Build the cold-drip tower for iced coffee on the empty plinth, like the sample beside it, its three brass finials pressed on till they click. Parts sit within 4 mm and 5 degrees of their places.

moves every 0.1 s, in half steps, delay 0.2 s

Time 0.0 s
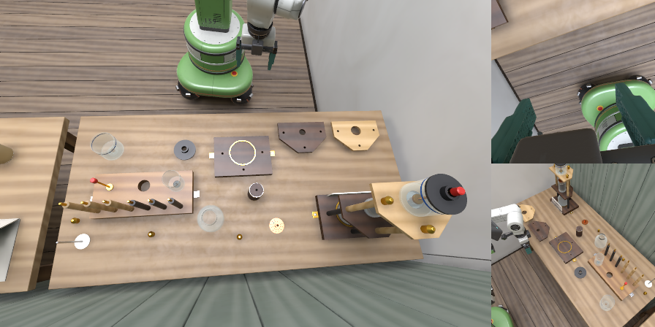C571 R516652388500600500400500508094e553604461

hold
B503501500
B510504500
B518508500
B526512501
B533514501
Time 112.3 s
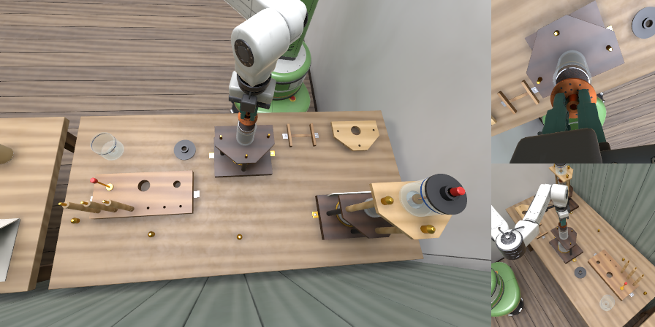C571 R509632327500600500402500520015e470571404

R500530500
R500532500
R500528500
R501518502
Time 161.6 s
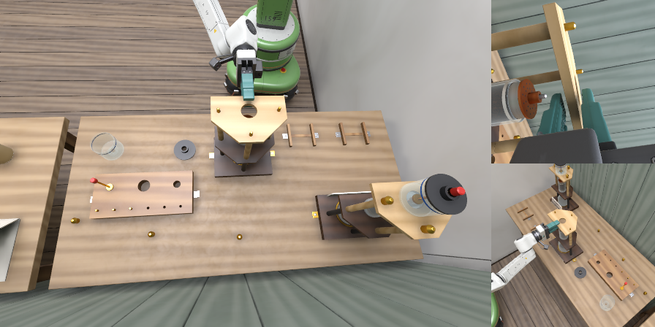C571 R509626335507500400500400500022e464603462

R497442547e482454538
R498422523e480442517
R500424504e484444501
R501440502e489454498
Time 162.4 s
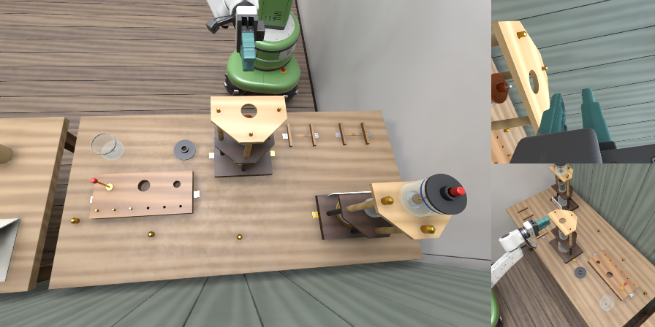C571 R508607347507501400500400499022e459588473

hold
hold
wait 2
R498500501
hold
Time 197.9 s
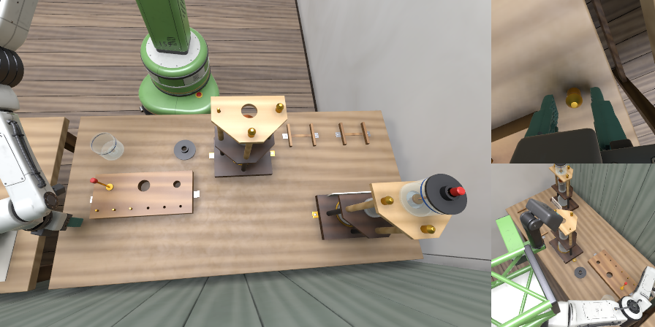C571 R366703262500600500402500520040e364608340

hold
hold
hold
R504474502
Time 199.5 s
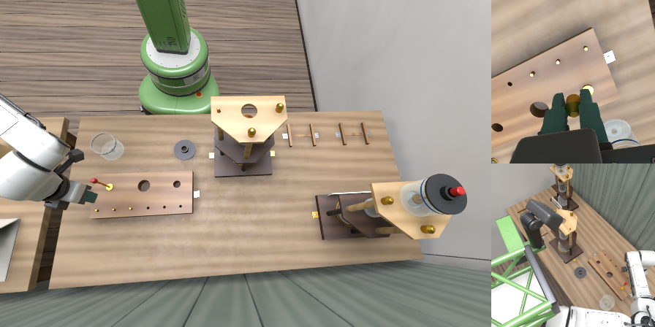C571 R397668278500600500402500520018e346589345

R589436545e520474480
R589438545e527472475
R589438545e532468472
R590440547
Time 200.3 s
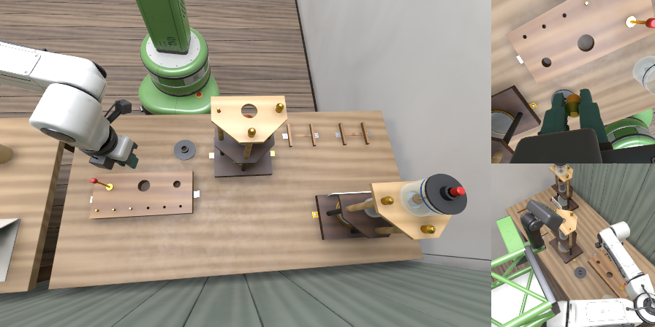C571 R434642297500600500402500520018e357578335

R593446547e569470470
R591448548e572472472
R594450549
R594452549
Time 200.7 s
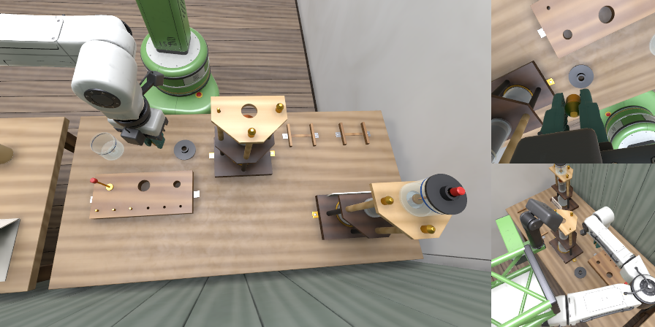C571 R453631307500600500402500520018e370572329

R596456550e586470482
R596460550
R593468547
R572488537
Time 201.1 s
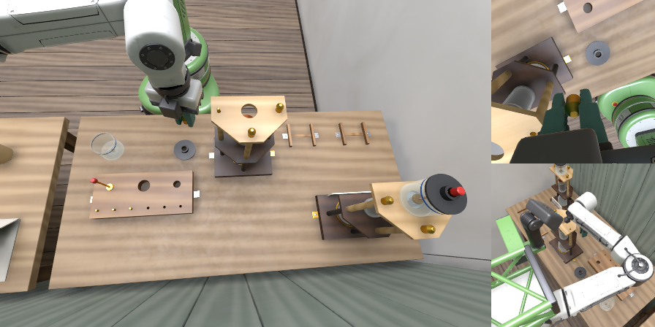C571 R473621318500600500402500520018e387566324

R545508526
R522510512
hold
hold
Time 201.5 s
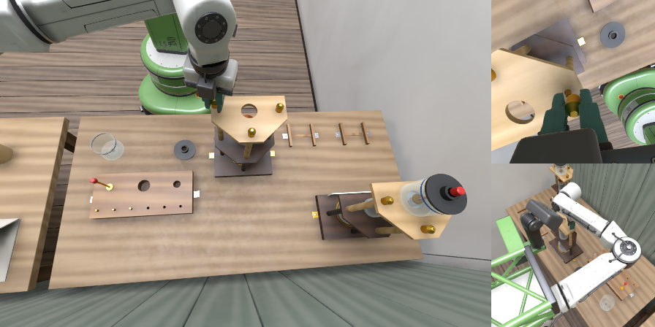C571 R488618326500600500402500520018e403564323

hold
R499512498
R498524497
R499528498
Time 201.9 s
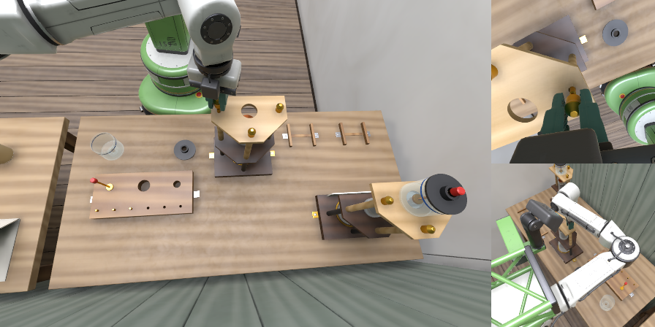C571 R489618326500600500402500520018e403564323

R500524500
R500516500e500502500
hold
hold
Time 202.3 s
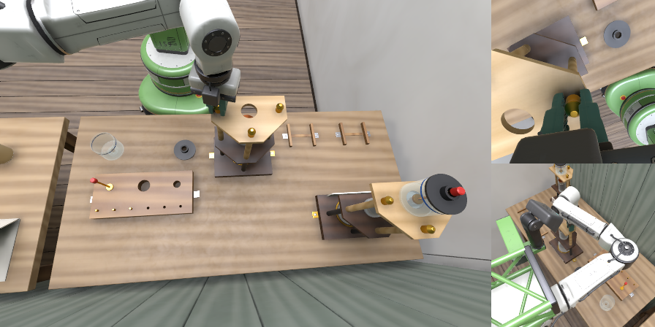C571 R489624325500600500402500520018e403568322

hold
R499502503500500500511
hold
R500502500
hold
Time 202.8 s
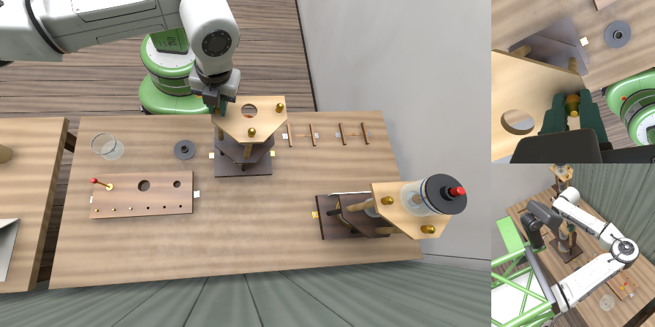C571 R489624325500600500402500520018e403567323

hold
hold
R498492501
R499478503
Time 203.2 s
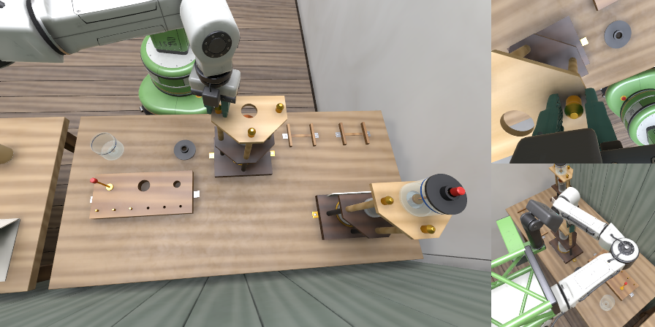C571 R489624325500600500402500520029e403567322

R501468502
R501464502
R500474500
R500486500
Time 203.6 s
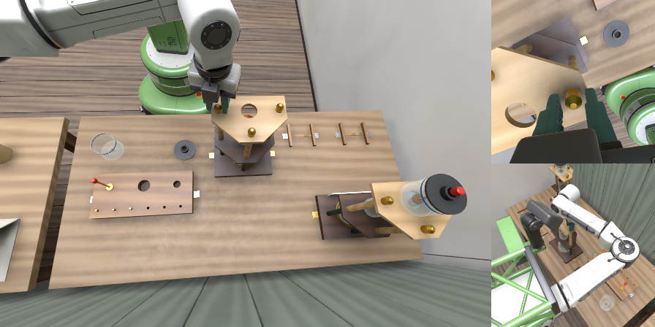C571 R489620326500600500402500520029e403565323

hold
hold
R498500501500500500471
hold
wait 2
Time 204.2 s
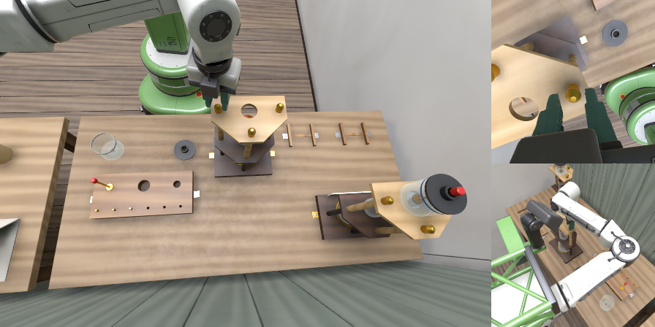C571 R489617326500600500402500520029e403564323

hold
hold
hold
hold
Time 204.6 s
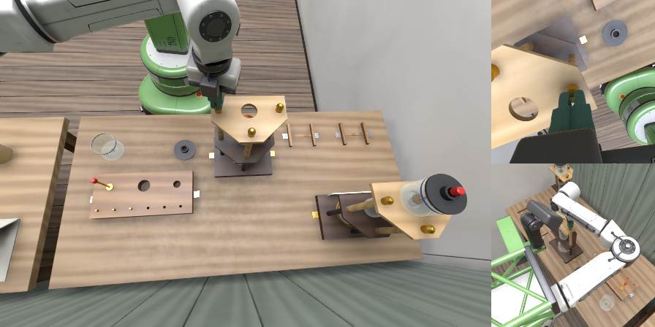C571 R489617326500600500402500520000e403564323

R500504500
R501516502
R501528502
R500538500
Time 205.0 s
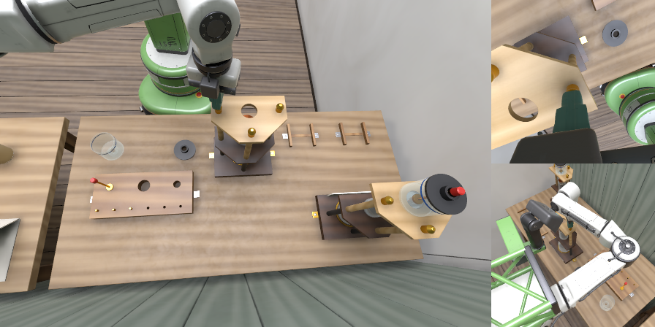C571 R489618326500600500402500520000e403564323

R498546501
R497546502
hold
R501502497500500500510
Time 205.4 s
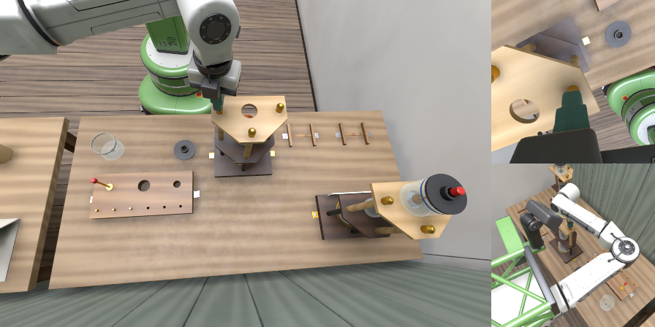C571 R490619325501600499402502520000e403565323

R502502499500500500505
R502502499
hold
hold
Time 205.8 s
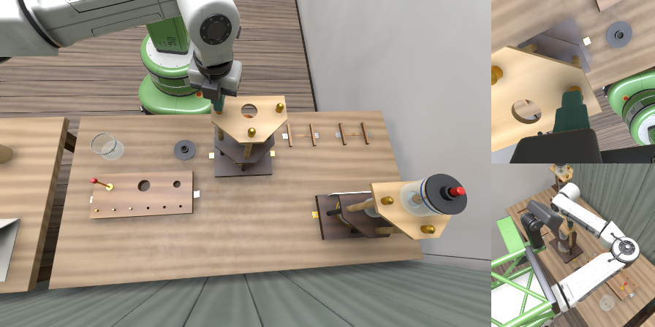C571 R490618325502600499402502520000e403565323

R500504500
R500512500
R500522500
R498530501
R498538501
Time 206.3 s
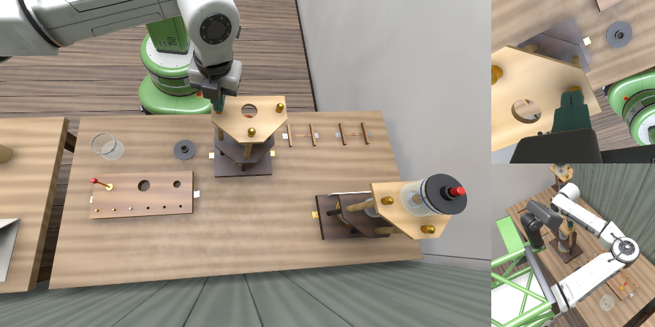C571 R490618325502600498402502520000e403566323

R497540502
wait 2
R497516502
R497490502501500502540e496488500
R486460500500500500540e489468502
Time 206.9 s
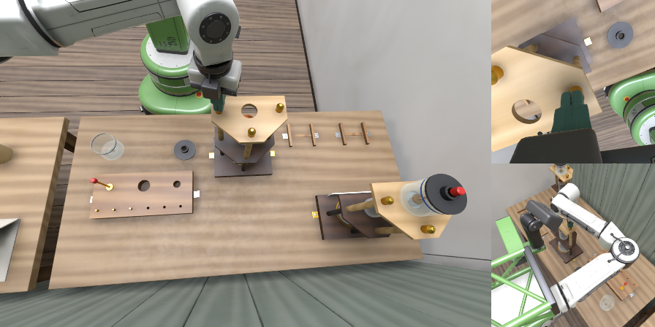C571 R490618325502600498402503520000e403566323

R469434501500500500540
R439452501500500500540
R415490501500500500540
R398524501501500502540
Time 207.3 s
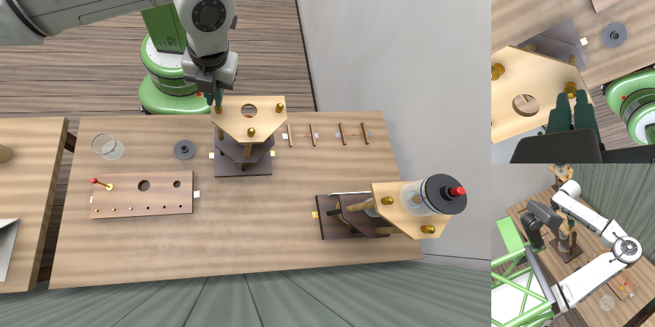C571 R487612325501600499402502520013e401561323

R398542501501500502540
R401554502501500502540e398530523
R404560503500500500540
R404562503500500500536
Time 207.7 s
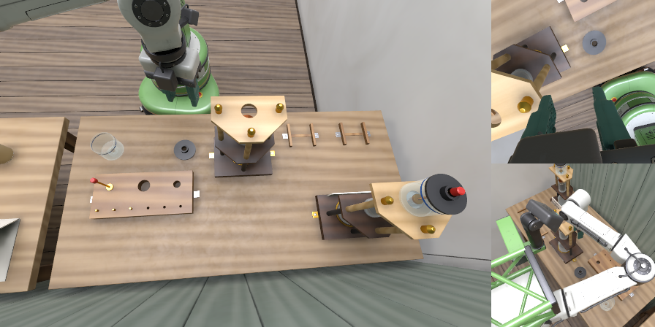C571 R468614325501600499402501520049e381564325

R406566501
R408568502501500502500
R411570503e417540552
R411570503e418536558
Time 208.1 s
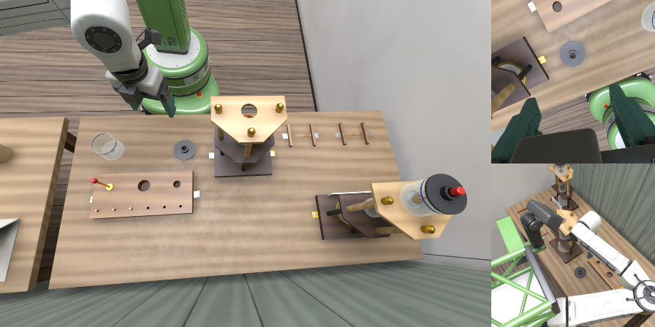C571 R447627326501600499402501520085e361573333

R410572501
R413572502
R413572502
R416574502e442530569
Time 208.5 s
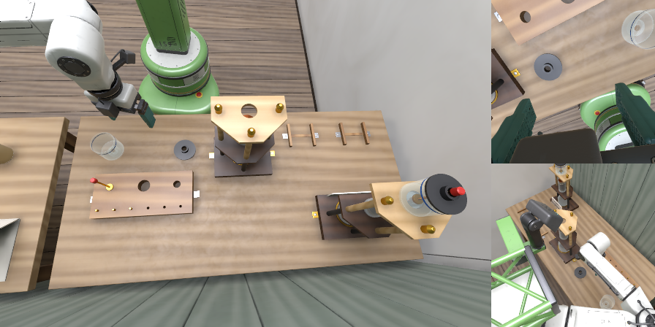C571 R428642326501600499402501520094e344581345

R415576501501500502500
R415576501
R415574501
R416574502
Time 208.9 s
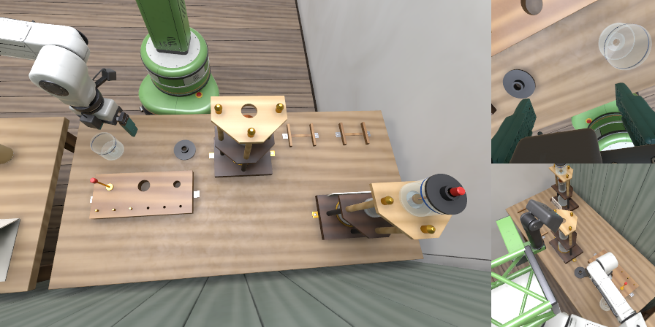C571 R410658326500600500402500520094e331589359

R420574502e472514556
R435560502e481510544
R453542502
R477522501
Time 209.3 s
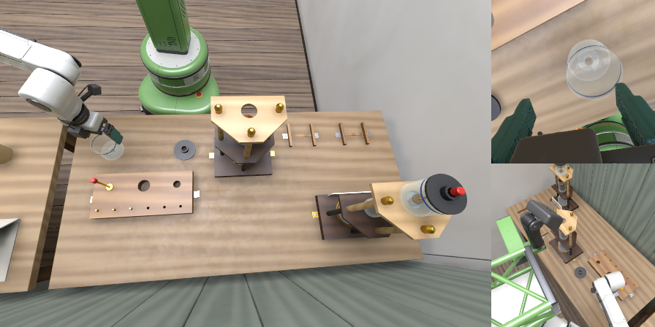C571 R393674327500600500402500520094e324594373

R493508500
hold
hold
hold
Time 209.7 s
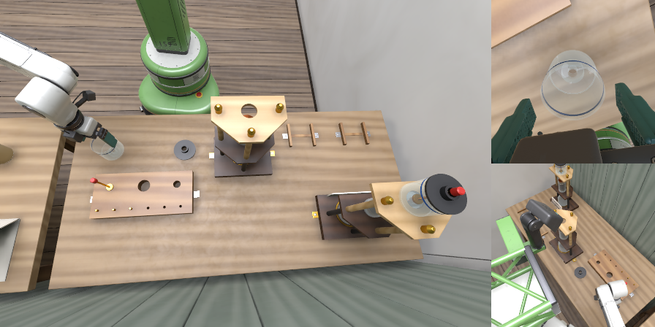C571 R387680327500600500402500520094e322595377

R500520500
R501540497500500500481
R502546499
R502538499
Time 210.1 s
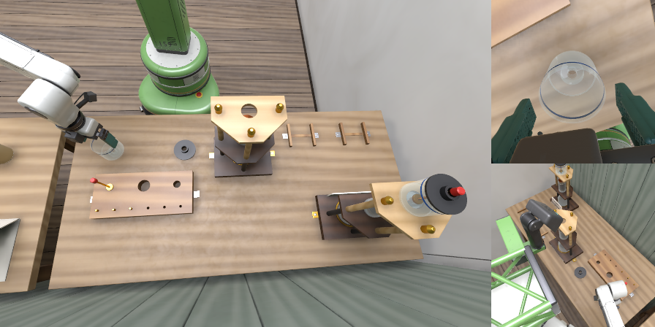C571 R387683327500600500402500520094e322596377

R500524500
hold
hold
hold
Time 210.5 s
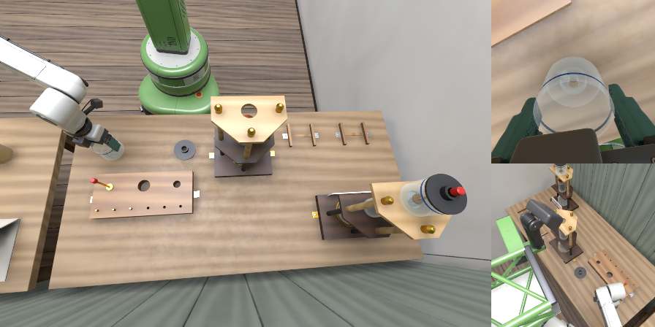C571 R387689326500600500402500520080e324601378

R499502503501500502495
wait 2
R503478501
R510452501e493472490
R528424499500500500500e496460479
R543408501e501456468
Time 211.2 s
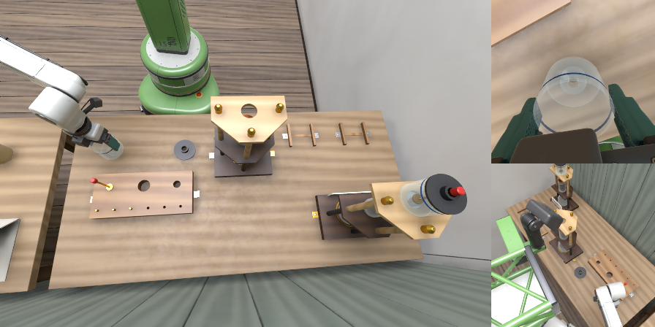C571 R388685327500600500402500520080e324599377

R558402501e509458459
R565406501e518462450
R568410499e523466447
R571412499e531466442
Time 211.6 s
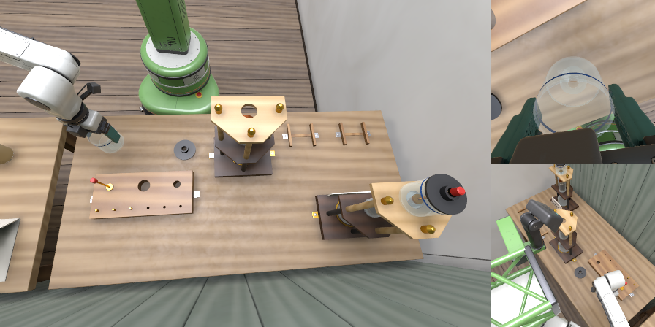C571 R397668327500600500402500520080e324592371

R572414501e536462438
R577416500e546462435
R577418500e550456434
R578420499
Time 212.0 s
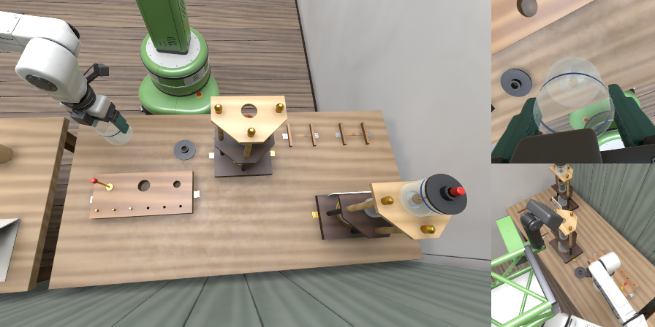C571 R412650327499600500402499520080e331585359

R581422500
R581422500
R583424499
R583424499
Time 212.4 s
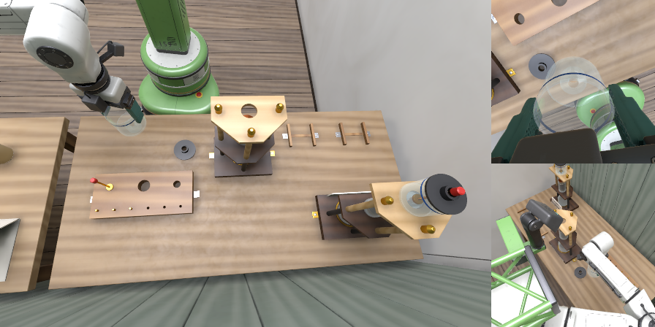C571 R429633327499600500402499520080e343576345

R585426499e579446453
R587428501e583448458
R588430500e584448465
R590432499
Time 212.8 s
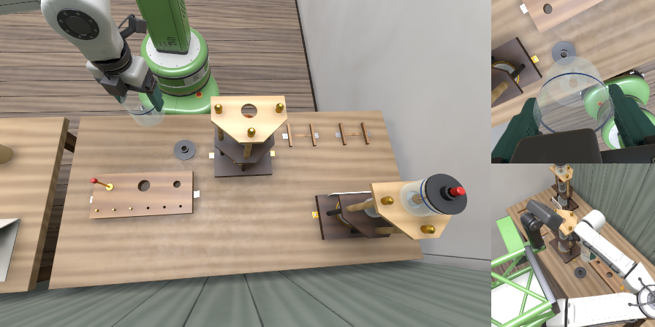C571 R446618327499600500402499520080e359566334

R591434501
R592436502
R595440500
R597444499
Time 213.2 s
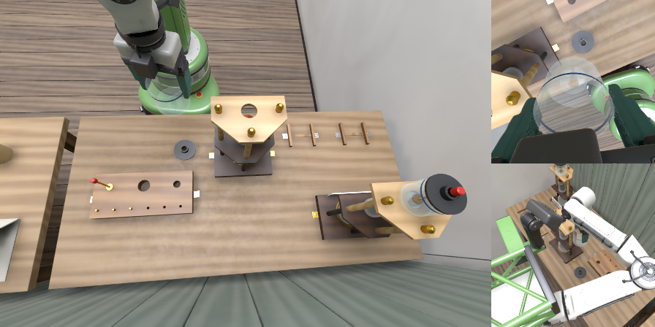C571 R465604327499600500402499520080e378556327

R600450500
R603458500e602470503
R605476501e603480507
R603496500e599496510
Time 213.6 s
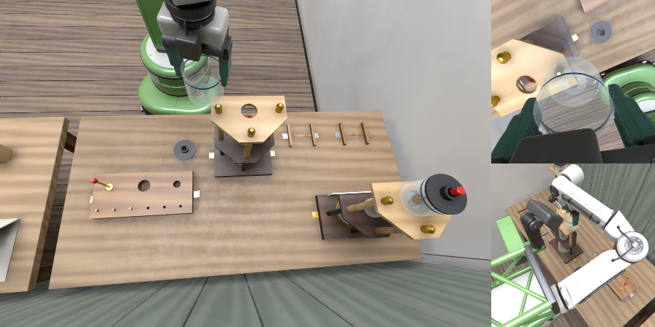C571 R486593327499600501402499520080e399549325

R587532501e581516507
R564560499
R535568499
R513556499
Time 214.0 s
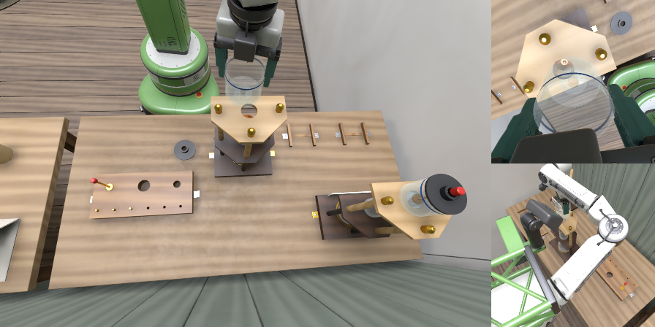C571 R506595327499600500402499520080e419547327

R501532502
hold
hold
R499498498
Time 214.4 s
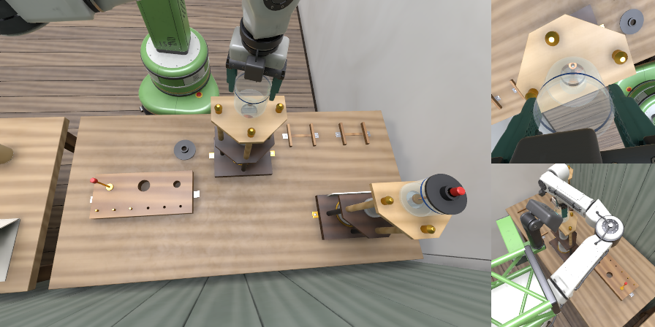C571 R509605327500600500402500520080e423554326

hold
R500506500
R500520500
R500532500
R500534500
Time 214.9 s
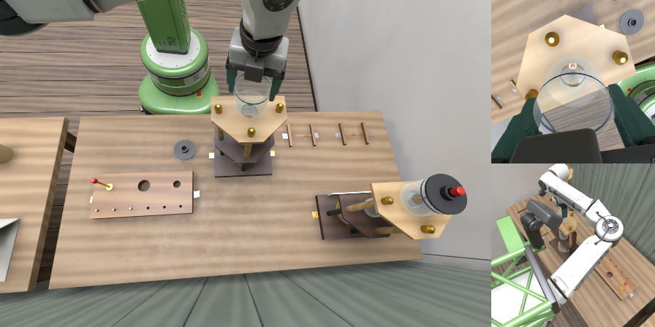C571 R509605327500600500402500520080e423554326

R500526500
R498512501
R498502501
hold
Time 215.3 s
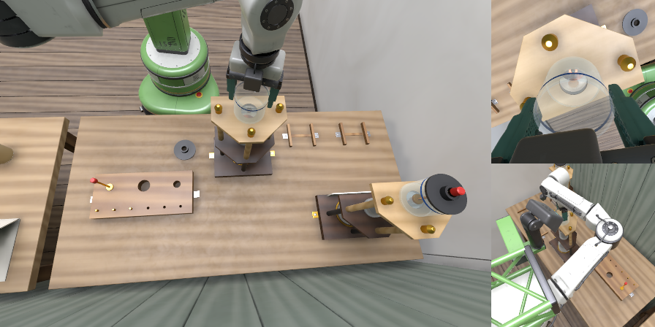C571 R509612326500600500402500520080e423559325

hold
R498502501500500500513
hold
hold
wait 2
